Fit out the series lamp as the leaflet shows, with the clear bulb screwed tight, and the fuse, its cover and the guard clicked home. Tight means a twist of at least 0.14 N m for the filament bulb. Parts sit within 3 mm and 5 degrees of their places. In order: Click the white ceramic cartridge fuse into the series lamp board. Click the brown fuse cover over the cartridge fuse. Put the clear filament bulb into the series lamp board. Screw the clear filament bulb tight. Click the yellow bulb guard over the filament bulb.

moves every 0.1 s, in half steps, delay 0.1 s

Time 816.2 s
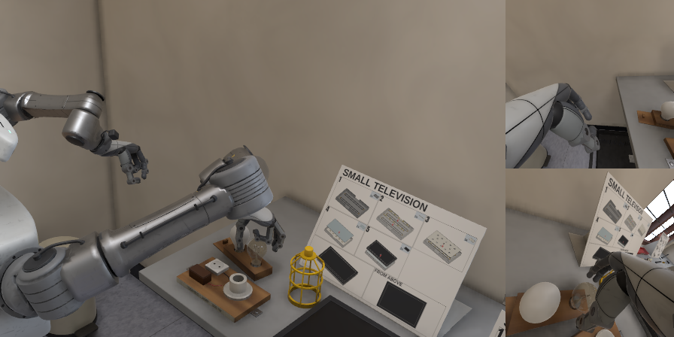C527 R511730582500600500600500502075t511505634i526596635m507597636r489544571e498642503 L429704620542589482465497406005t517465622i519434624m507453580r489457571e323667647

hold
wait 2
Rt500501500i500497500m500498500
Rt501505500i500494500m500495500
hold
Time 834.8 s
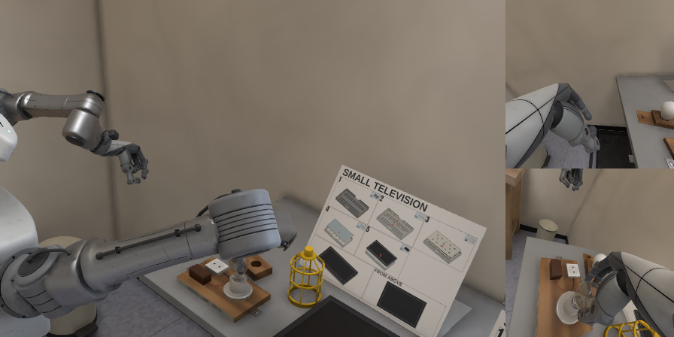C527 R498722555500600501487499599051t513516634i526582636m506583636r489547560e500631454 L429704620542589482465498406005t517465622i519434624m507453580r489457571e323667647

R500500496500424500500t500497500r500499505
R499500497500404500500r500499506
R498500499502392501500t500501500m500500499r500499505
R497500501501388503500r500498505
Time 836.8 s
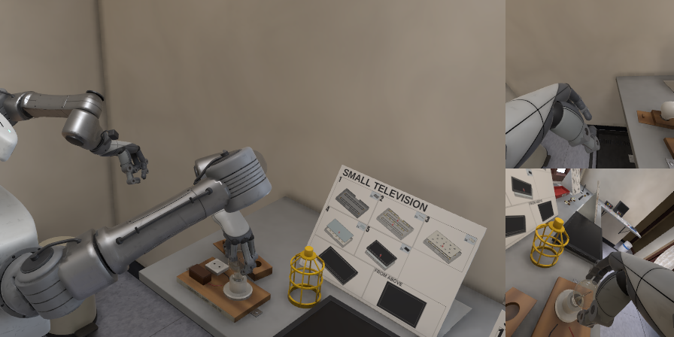C527 R499722554500600499563499423060t512513634i526589636m506589635r489543571e496635499 L429704620542589481465497407005t517465622i519434624m507453580r489457571e323667647

R499496497501390498500
R501496498501390498500
R500498500501388498500
R498498499503388499500
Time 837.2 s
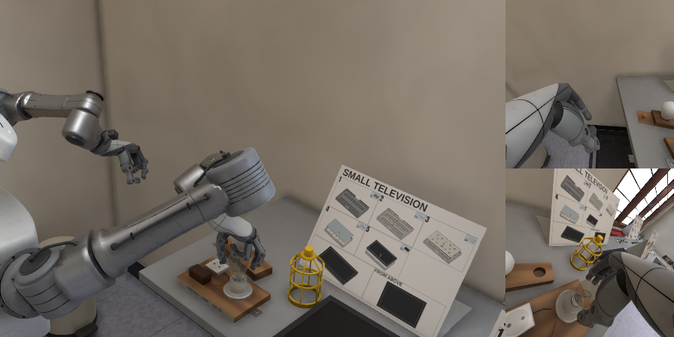C527 R499722554501600499600499491060t512513634i526589636m506589635r489543571e498630485 L429704620542589481465497407005t517465622i519434624m507453580r489457571e323667647

R498498496502388501500
R498498496502388501500e514524387
R498498496503396502500
R498498496503414502500
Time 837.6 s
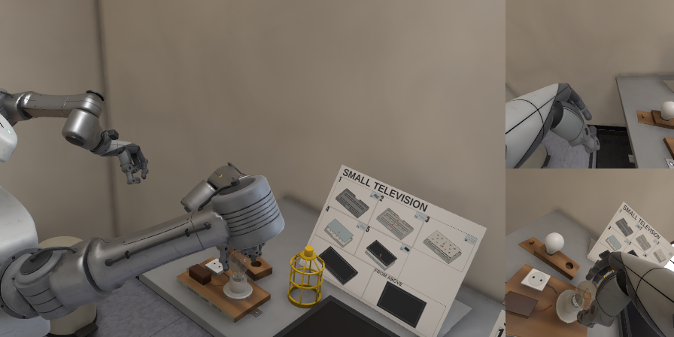C527 R499722555501600499575500566060t512513634i526589636m506589635r489543571e502633463 L429704620542589482465497407005t517465622i519434624m507453580r489457571e323667647

R501496498504442500500
R500498500504472500500
hold
hold
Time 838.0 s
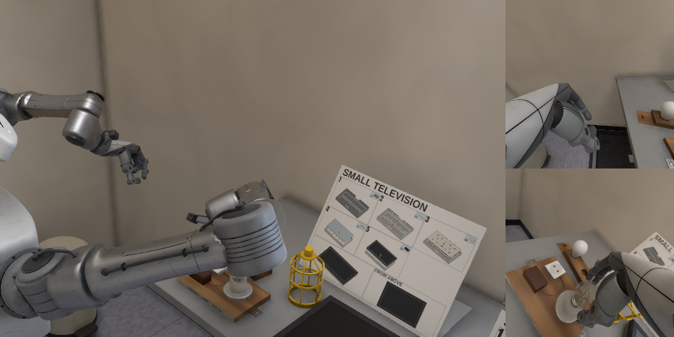C527 R499722554501600500540499592060t512513634i526589636m506589635r489543571e502637452 L429704620542589482465497406005t517465622i519434624m507453580r489457571e323667647

R498498499
Rt500503500i500497500m501497501e498496506
R498498499502504501500t501504500i500495500m501495501
Rt501504500m500495500
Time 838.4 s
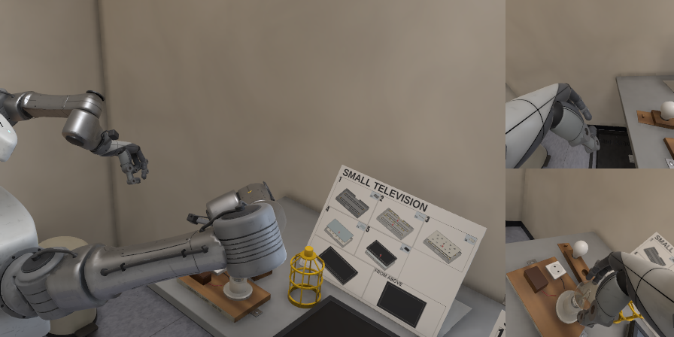C527 R499722554501600501540499592059t512513634i526589636m507589635r489543571e502637452 L429704620542589482465497406005t517465622i519434624m507453580r489457571e323667647

R498498499500506500500t501504500i500495500m500494500
R498498499500506500500t501504500i500494500m500494500
R498498499500506500500t500499500i500494500m500498500
R498498499500506500500t500501499i500499499m500498499
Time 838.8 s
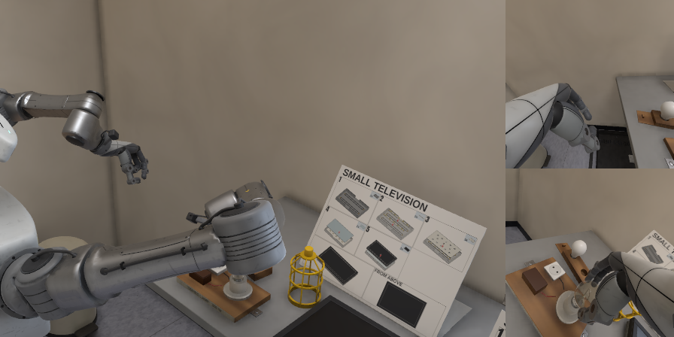C527 R499722555500600501543499590049t513517634i526582636m507582636r489543571e502636453 L429704620542589482465497406005t517465622i519434624m507453580r489457571e323667647

Rt501508499i499497499m500495498r500500499
R498498496500520500500t501516498i499495499m500493498r500500497
R498498496498548499500t501519497i499492499m499491498
R499498497498578499500t501517497r500500497
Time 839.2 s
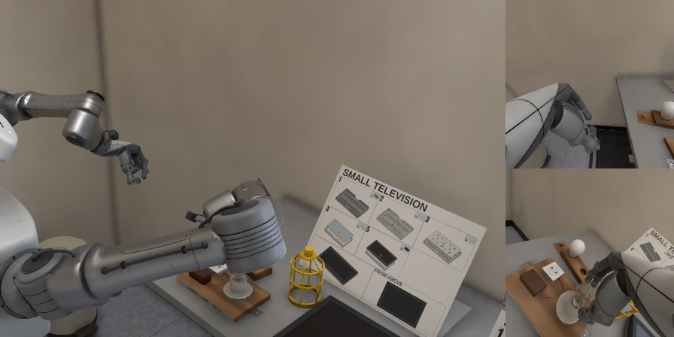C527 R499722555500600501550499587047t513518634i526581635m507582635r489543570e502636454 L429704620542589482465497406005t517465622i519434624m507453580r489457571e323667647

R500498500498598499500t501516497i499490498m499489497r500500497e495476597
R499498497498608499500t501516497r500500497
R499498497499610497500t501516497r500500497e485486622
R499498497498612499500t501517497i499491499r500501497
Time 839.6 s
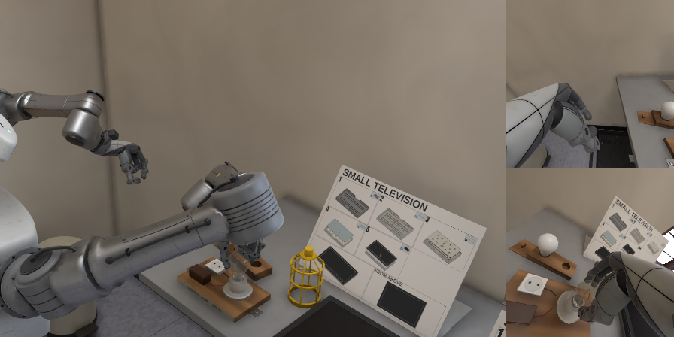C527 R499722555500600501592500539046t513519634i526581635m507582635r489543566e501631470 L429704620542589482465497406005t517465622i519434624m507453580r489457571e323667647

R499498494498612499500t501517497r500501497
R499498494497612501500t501517497r500501497e483518596
R497498493497610501500t501518497r500501498
R497498493497610501500t501518497
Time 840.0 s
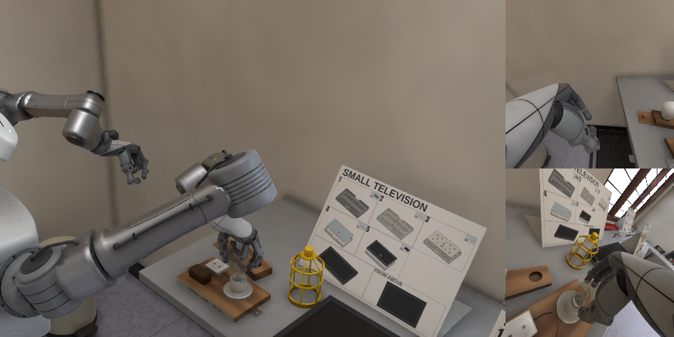C527 R499722555501600501592500461046t513519634i526580635m507581635r489545562e498632491 L429705620542589482465497406005t517465622i519434624m507453580r489457571e323667647

R497498493497610501500t501517497r500502499
R495498492497610501500t501518497e495526544
R494498494500610500500t501518497m500490498e495520533
R494498494500610500500t501518497m500491498e506528513
